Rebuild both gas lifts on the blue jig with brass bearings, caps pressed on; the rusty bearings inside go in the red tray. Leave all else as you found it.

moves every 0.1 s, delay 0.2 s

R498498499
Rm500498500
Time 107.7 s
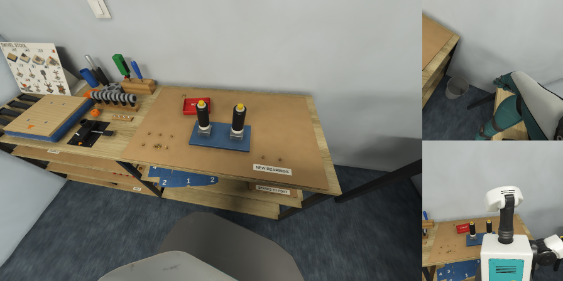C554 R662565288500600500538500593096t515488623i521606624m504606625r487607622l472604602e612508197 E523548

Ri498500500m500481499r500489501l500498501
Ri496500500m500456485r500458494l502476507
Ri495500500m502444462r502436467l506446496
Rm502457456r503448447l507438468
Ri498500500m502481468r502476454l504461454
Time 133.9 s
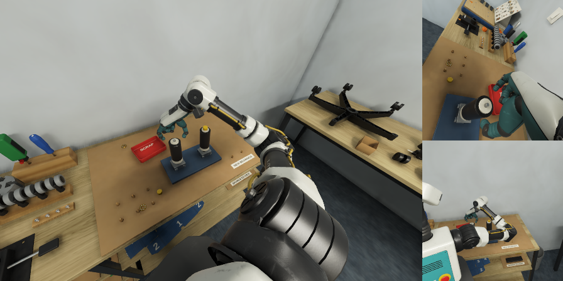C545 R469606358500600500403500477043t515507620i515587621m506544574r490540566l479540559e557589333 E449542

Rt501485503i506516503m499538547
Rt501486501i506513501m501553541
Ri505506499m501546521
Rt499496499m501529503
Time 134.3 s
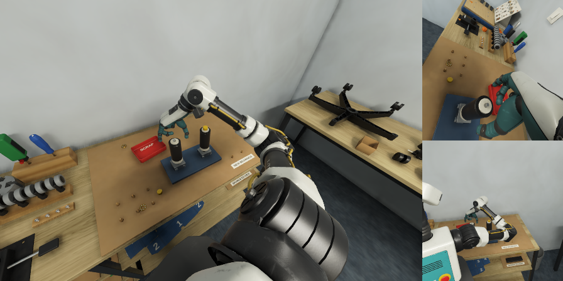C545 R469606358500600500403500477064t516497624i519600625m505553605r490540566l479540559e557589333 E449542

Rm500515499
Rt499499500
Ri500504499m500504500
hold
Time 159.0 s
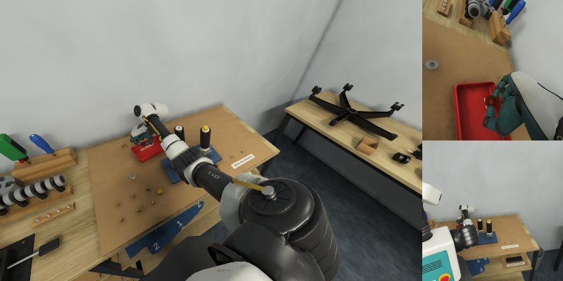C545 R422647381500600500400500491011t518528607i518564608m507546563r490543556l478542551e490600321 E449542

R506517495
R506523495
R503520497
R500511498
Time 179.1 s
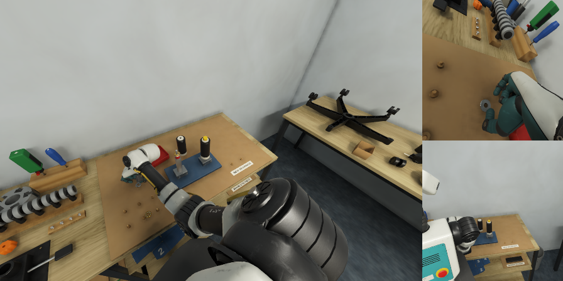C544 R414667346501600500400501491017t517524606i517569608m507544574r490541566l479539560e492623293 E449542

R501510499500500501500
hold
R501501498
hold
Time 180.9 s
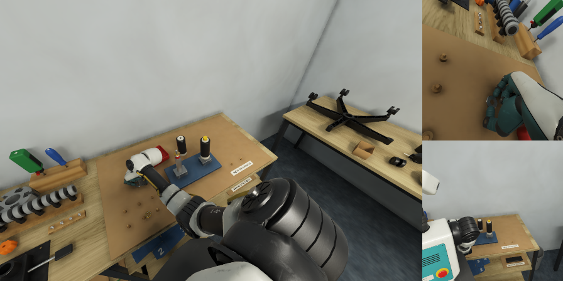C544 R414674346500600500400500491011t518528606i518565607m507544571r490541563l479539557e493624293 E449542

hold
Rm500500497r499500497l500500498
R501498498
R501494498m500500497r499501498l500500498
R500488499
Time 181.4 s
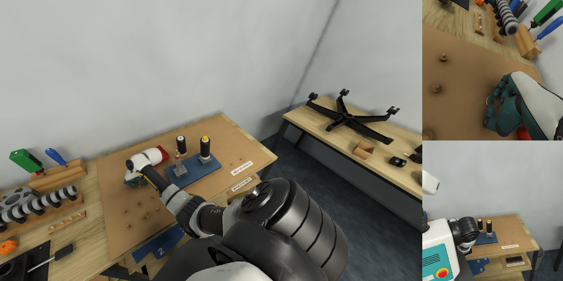C544 R414673346500600500400500491011t518528606i518565607m507544567r490541559l479541554e493624293 E449542

R501480499t500504498i501495498m500501498l500501499
R505468498r500502499l500501499
R510458497
R517453497
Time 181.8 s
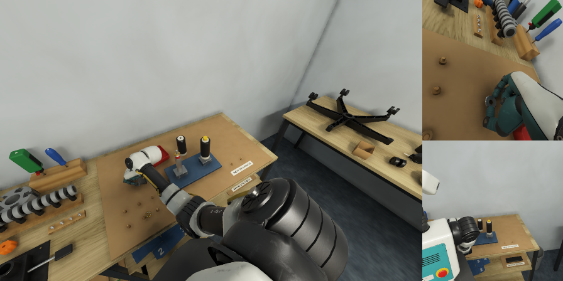C544 R415671346500600500400500491011t518528606i518564608m507544564r490541557l479541552e493624293 E449542

R524452498
R531453499
R534455500
R536458502
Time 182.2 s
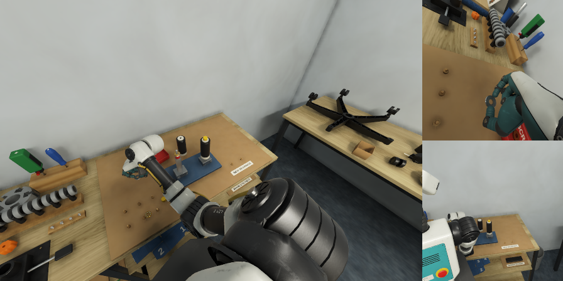C544 R422651345499600501400499492011t518529607i518564608m507545563r490543556l478542551e497625294 E449542

R539460504
R541463507
R542465512
R542468516
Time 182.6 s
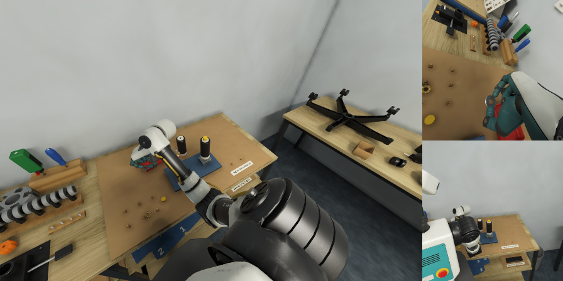C544 R437634346499600501400500492011t518529607i518564608m507545563r490543556l478542551e509625303 E449542

R541472519
R539479521
R535487522
R525499517
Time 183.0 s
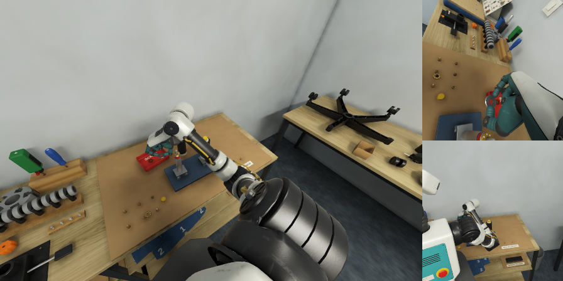C544 R454621353500600501400500492011t518529607i518564608m507545563r490543556l478542551e534615321 E449542

R514508510
R505508504
R501503501
hold
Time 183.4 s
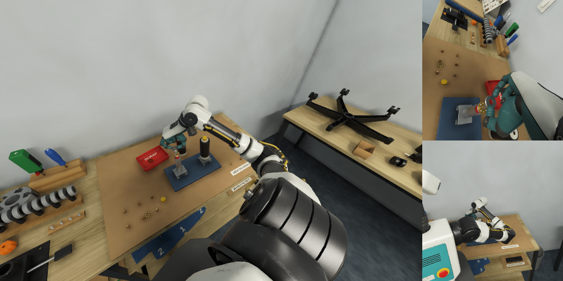C544 R464619360500600500400500492011t518529607i518564608m507545563r490543556l478542551e553600329 E449542

hold
R500500501
R499502502
R498503502
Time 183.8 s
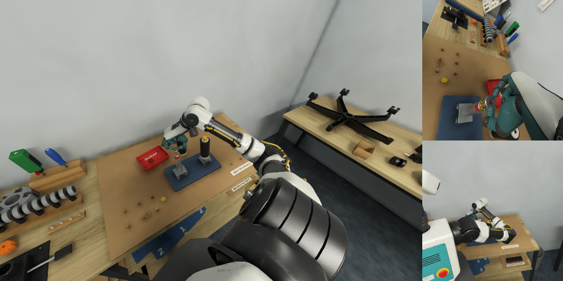C544 R465621361500600500400500492011t518529607i518564608m507545563r490543556l478542551e555599329 E449542

R499503500
R500504499
R500506499
R499508499
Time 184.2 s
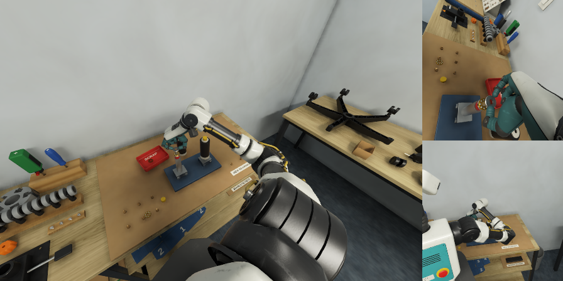C544 R465623362500600500400500492011t518529607i518564608m507545563r490543556l478542551e554601328 E449542

R499509499
R500509499
R500507499
hold
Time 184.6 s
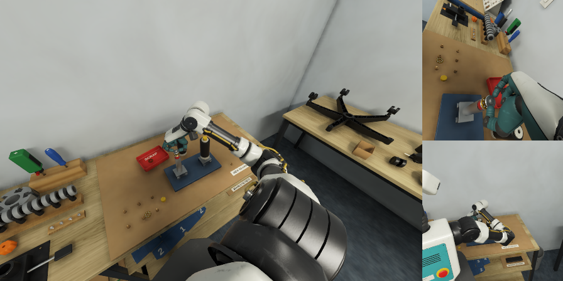C544 R465626362500600500400500492011t518529606i518564608m507545563r490543556l478542551e553603327 E449542

R500500499
hold
hold
Rt499502500i500497499
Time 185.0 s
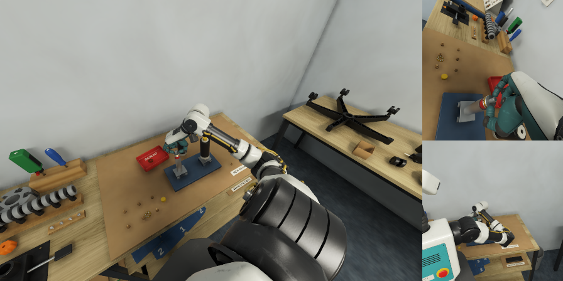C544 R465629362500600500400500492011t518529606i518564608m507545563r490543556l478542551e553604326 E449542

Rt500499500i500499500
Rt500498500i500502500
Rt500495500i500505500
Rt499491501i499512500m500499503r500499502l500499501
Rt497485508i497520511m500499506r500498504l500498504
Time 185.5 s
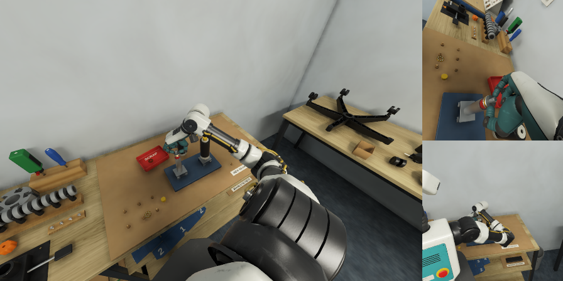C544 R465629362500600500400500492011t518528606i518564608m507545563r490543556l478542551e553604326 E449542

Rt497482514i498517513r500499503l500499503
Rm500500506r500499507l501498504
Ri500503503m500500505l501498503
Rt498499501m500500504l501499503
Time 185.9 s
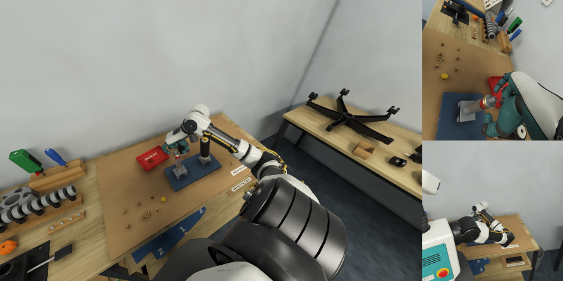C544 R465629362500600500400500492035t516514614i515584618m507544568r490541560l478540554e553604326 E449542

R499496499t499500500m500500503r500500502
R499493499t501500499l500500501
R500488498l500500502
R500481498t501500500
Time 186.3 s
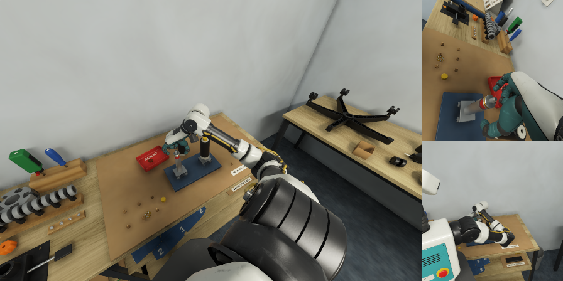C544 R465629362500600500400500492043t514507621i515587621m507544573r490541565l479538558e553604326 E449542

R499476504
R498475514
R497483528
R496497542
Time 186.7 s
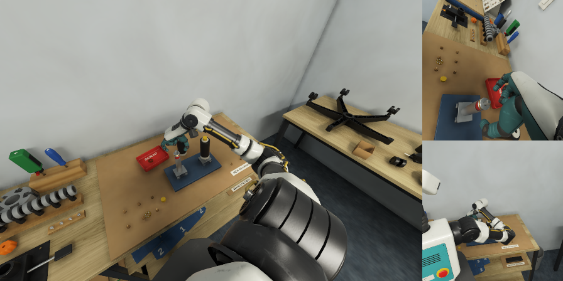C544 R465622363500600500400500492044t515507620i515587621m507544574r490541566l478539560e553601329 E449542

R496510550
R495516551
R496520549
R496524545
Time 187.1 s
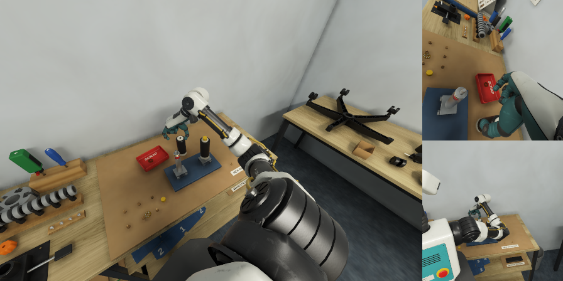C544 R464620379500600499400499492043t515507620i515587621m507544574r490541566l478539560e540601332 E449542

R498526533
R499525518
R500517507
R501507501
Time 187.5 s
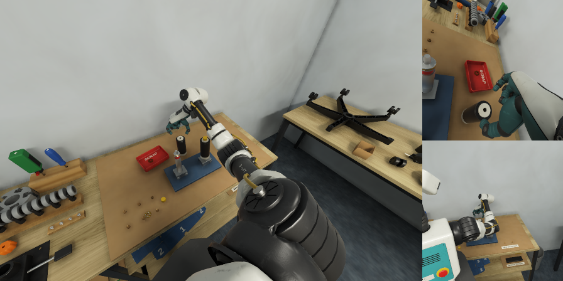C544 R462630398500600499400499491043t515507620i515587621m507544574r490541566l478539560e522599335 E449542

R501500499
hold
hold
Rt500499500i500502501m499500501
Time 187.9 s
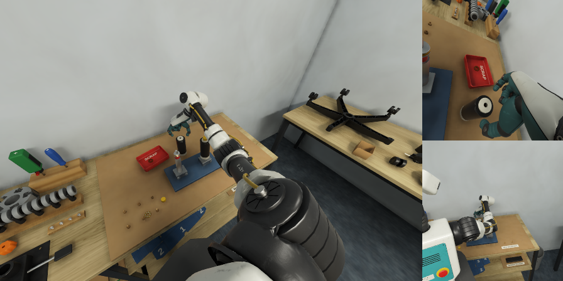C544 R462635400500600500400500491043t515507620i515587621m507544574r490541566l478539560e520599334 E449542

Rt500495502i501506503m499501511
Rt501490503i505512504m498513534
Rt499485503i506515503m499544548
Rt500486501i506509502m501558538
Ri504506499m502548517
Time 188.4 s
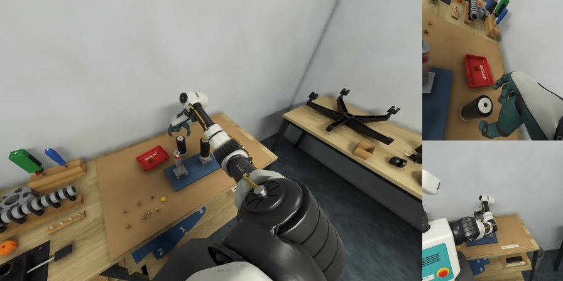C544 R462636400500600500400500491052t515502622i517594624m506544588r490541566l478539560e520599334 E449542

Rm502527502
hold
hold
R500510498t500511501i500484501m500489499
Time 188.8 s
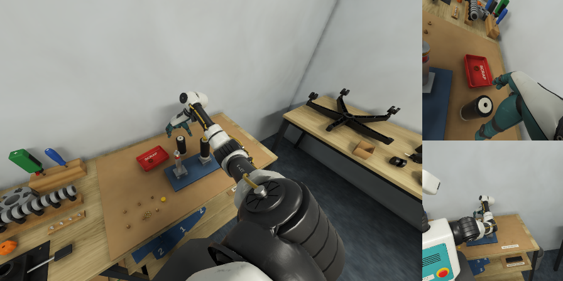C544 R462636400500600500400500491096t515488623i523605624m506602626r490541566l478539560e520599334 E449542

R500520498
R500522498t500515501i500485501m500488500
R500514499t500507500m500494500
R499506498t500505500m500494500
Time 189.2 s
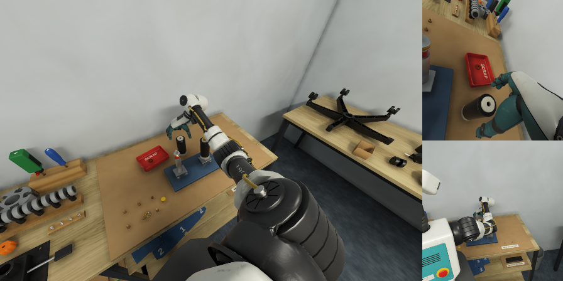C544 R462639400500600500400500491090t515494624i523597625m507600625r490541566l478539560e520600334 E449542

Rt500504500m500495500
R500498498t500504500i500499500m500499500
Rt500509500i500496500m500498500r500500498l501501498
Rt500502500i500499500r500499500l501500500
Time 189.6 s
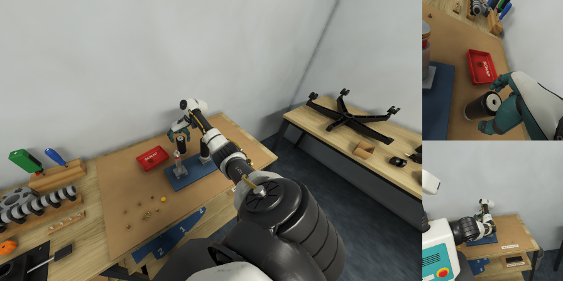C544 R461645400500600500400500491070t515504624i523588626m506590625r490541566l478539560e519601333 E449542

Rt500499500i500501500r500500501
Rl500500501
R501497498t500497500
hold
hold
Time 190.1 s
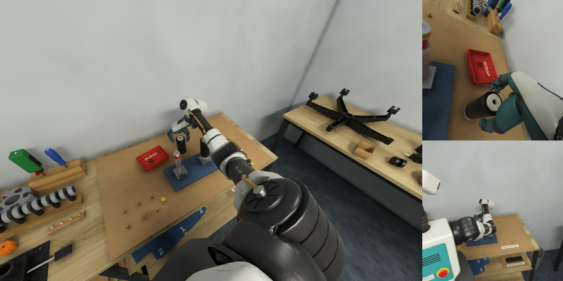C544 R461645400500600500400500491064t515508624i523586626m506588625r490540566l479539559e519601333 E449542

hold
Rt500505500i500496500m500495500
hold
Ri500496500m500495500
Rt500504500i500496500m500495500
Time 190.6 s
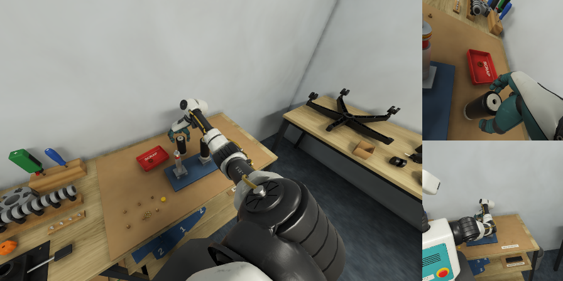C544 R462644400500600500400500491062t515508625i523585626m506585625r490541566l479539560e519601333 E449542

Rt500504500i500495500m500495500
Rt500504500m500495500
Rt500504500i501495500m500495500
Rt500504500i501495500m500495500
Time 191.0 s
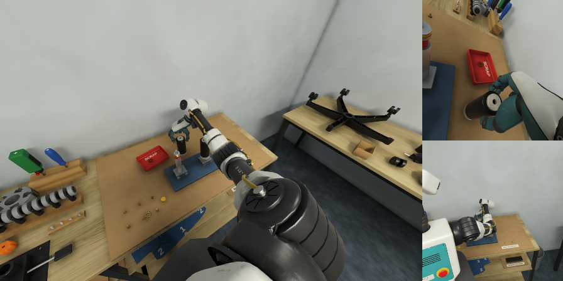C544 R462644400500600500400500491051t515513625i523580626m506579625r490541566l479539560e519601333 E449542

Rt500504500i500495500m500495500
Rt499500500i500499500m500500501
Rt500509499i499496499m500497499r500500499l500500499
Rt501518497i499492499m500493498r500500497l500500497
Rt502524495i499489498m500489497l501500497
Ri499489498r500500497
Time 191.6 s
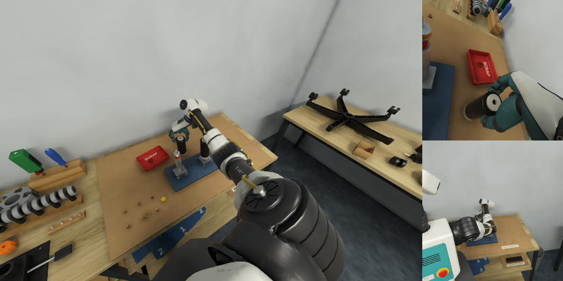C544 R462644400500600500400500491046t515515625i524576626m506576626r490541566l479539559e519601333 E449542

Rt502524495i499487498m499487497r500500497l501501497
hold
Rr500500497
Rr500500497l500500498
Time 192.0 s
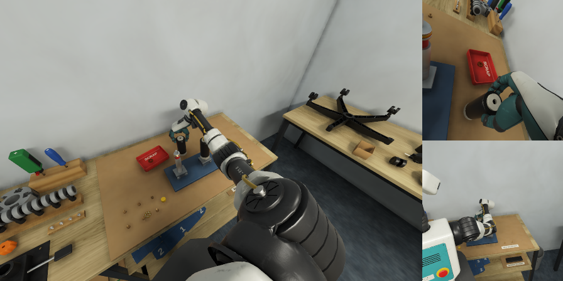C544 R462645400500600500400500491043t515517624i524575625m507575625r490540563l479539557e519601333 E449542

R500496499
R500493499r500501497l500500498
R500488498
R500481498
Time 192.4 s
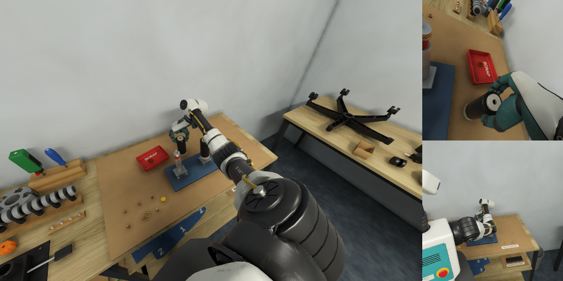C544 R462644400500600500400500491042t515517624i524575626m506574626r490540559l479540553e519601333 E449542

R500471497r499501499l500501499
R500458496500499500500
R501450492500498499500
R501446488500497500500r500501499l500501499
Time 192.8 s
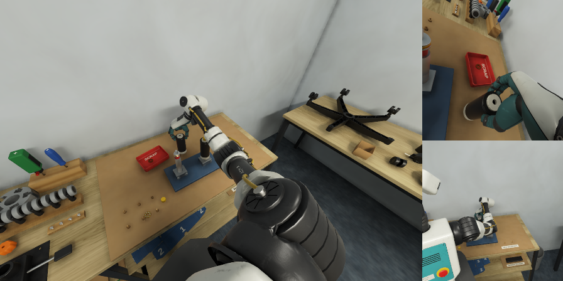C544 R462640399500600500400500491042t515517624i524574626m506574626r490541557l479540552e520600334 E449542

R501444483500496500500
R502444478500496500500
R503449472500496500500
R503453466499496500500
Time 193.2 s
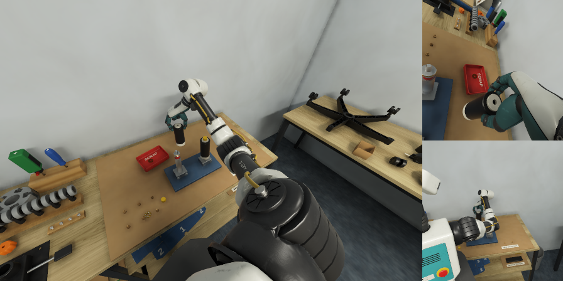C544 R462617395500600500401500487042t515517624i524574626m505574626r490542556l478542551e523595337 E449542

R503457461499497500500
R503461456499497500500
R504469454499497500500
R504477455500497500500
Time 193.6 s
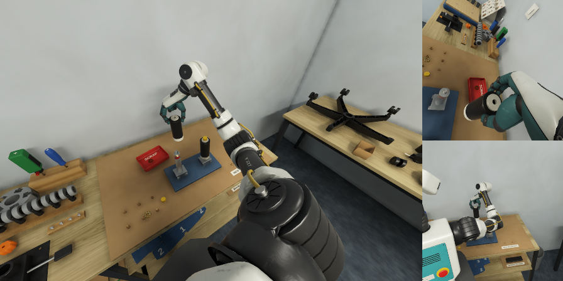C544 R463597382500600501402500482042t515517624i524574626m505574626r490543556l478542551e530592339 E449542

R503489461499497500500
R501502471
R500513483499499500500
R500519492
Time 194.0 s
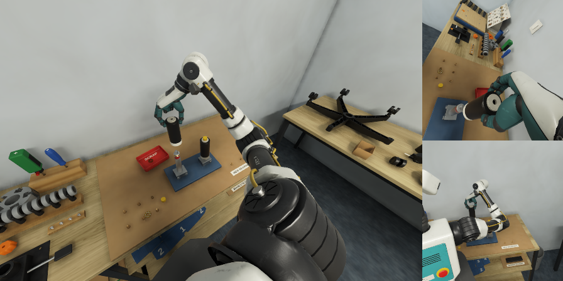C544 R465588365500600501403500478042t515517624i524574626m505574626r490543556l478542551e540589339 E449542

R500517497
R500512499
R499506499
hold
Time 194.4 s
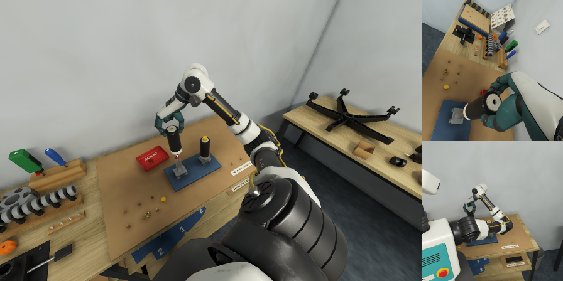C544 R465596360500600500403500477042t515517624i524574626m505574626r490543556l478542551e547590337 E449542

hold
hold
hold
hold
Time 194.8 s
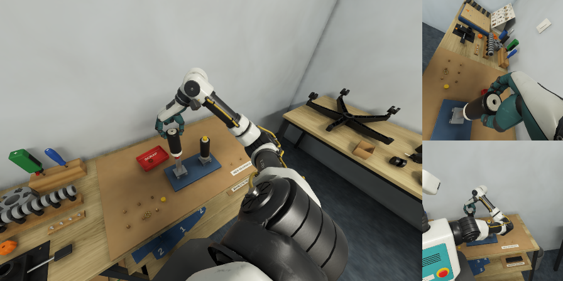C544 R465598361500600500403500477042t515517624i524574626m505574626r490543556l478542551e547591337 E449542

hold
hold
hold
R500498498
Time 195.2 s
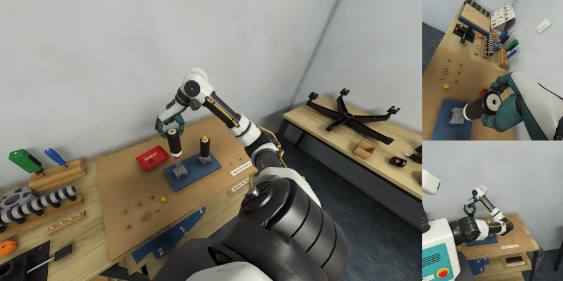C544 R465598361500600500403500477042t515517624i524574626m505574626r490543556l478542551e547591337 E449542

hold
R500499499i498487497m501488495
R500501499
R500502498
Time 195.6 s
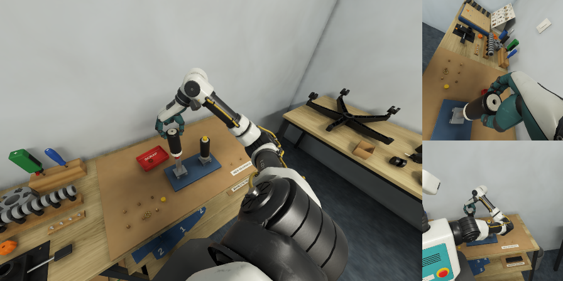C544 R465598360500600500403500477042t515517624i524574626m505574626r490543556l478542551e547591337 E449542

R500503498
R500503499
hold
hold
